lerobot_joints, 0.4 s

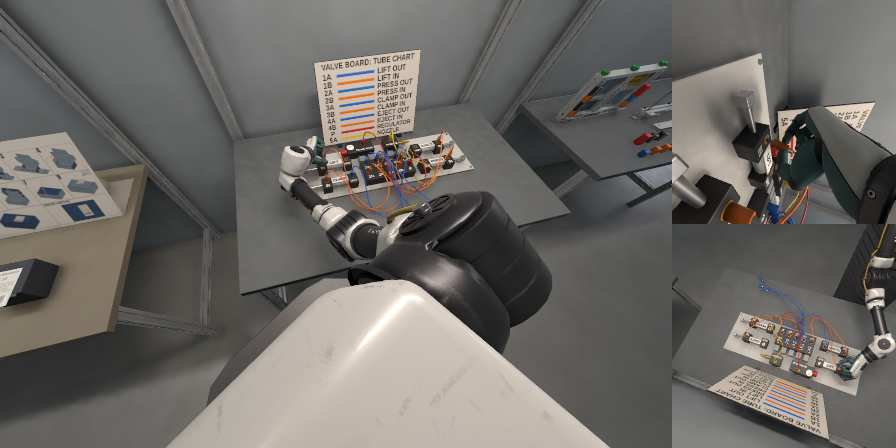R joints 26 11 56 -49 -61 17, 529 -483 71, -27 -72 -64, 94 -35 0, 2, tips 18 34 106, 19 58 108, 6 45 62, -10 43 56, -22 42 50. Torso joints 429. Base. Head -45 60. Camera 40 -51 695, 35 -35 -87, -71 -71 0
{"j1.pos": 26.3, "j2.pos": 10.8, "j3.pos": 56.3, "j4.pos": -48.9, "j5.pos": -60.6, "j6.pos": 17.1, "grip.pos": 2, "thumb_x.pos": 17.8, "thumb_y.pos": 34.3, "thumb_z.pos": 106.4, "index_x.pos": 18.8, "index_y.pos": 57.6, "index_z.pos": 108.2, "middle_x.pos": 6.5, "middle_y.pos": 45.1, "middle_z.pos": 62.2, "ring_x.pos": -10.2, "ring_y.pos": 43.3, "ring_z.pos": 55.6, "little_x.pos": -22.0, "little_y.pos": 41.6, "little_z.pos": 50.3, "t1.pos": 429.0, "forward.pos": 0.0, "left.pos": 0.0, "turn_left.pos": 0.0, "pan.pos": -44.9, "tilt.pos": 60.0}

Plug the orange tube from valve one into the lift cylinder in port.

{"j1.pos": 27.4, "j2.pos": 9.6, "j3.pos": 54.0, "j4.pos": -50.7, "j5.pos": -60.3, "j6.pos": 18.6, "grip.pos": 0, "thumb_x.pos": 19.2, "thumb_y.pos": 41.3, "thumb_z.pos": 103.4, "index_x.pos": 19.9, "index_y.pos": 50.8, "index_z.pos": 104.2, "middle_x.pos": 6.4, "middle_y.pos": 45.2, "middle_z.pos": 62.1, "ring_x.pos": -10.3, "ring_y.pos": 43.5, "ring_z.pos": 55.4, "little_x.pos": -21.4, "little_y.pos": 41.6, "little_z.pos": 50.8, "t1.pos": 428.9, "forward.pos": -0.1, "left.pos": 0.0, "turn_left.pos": 0.0, "pan.pos": -44.9, "tilt.pos": 60.0}
